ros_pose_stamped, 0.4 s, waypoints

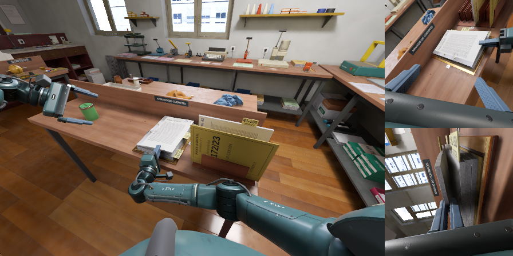R 564 69 46, 96 -26 -6, -8 -5 -100, 7. L 637 302 243, 31 -76 -58, -82 9 -56, 110. Base. Head -10 38. Camera 114 -15 506, 78 -14 -62, -17 -99 0
right_pose: {position: {x: 0.5638, y: 0.0689, z: 0.0464}, orientation: {x: -0.462, y: 0.564, z: -0.558, w: 0.398}}
right_gripper: {position: 0.0069}
left_pose: {position: {x: 0.6366, y: 0.3023, z: 0.2432}, orientation: {x: 0.504, y: -0.731, z: 0.449, w: 0.097}}
left_gripper: {position: 0.1100}
base: {forward: 0.0000, left: 0.0000, turn_left: 0.000}
head: {pan: -0.172, tilt: 0.665}

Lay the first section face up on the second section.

right_pose: {position: {x: 0.5630, y: 0.0692, z: 0.0450}, orientation: {x: -0.461, y: 0.566, z: -0.557, w: 0.397}}
right_gripper: {position: 0.0000}
left_pose: {position: {x: 0.6373, y: 0.3030, z: 0.2430}, orientation: {x: 0.504, y: -0.731, z: 0.449, w: 0.097}}
base: {forward: -0.0001, left: 0.0000, turn_left: 0.000}
head: {pan: -0.158, tilt: 0.663}
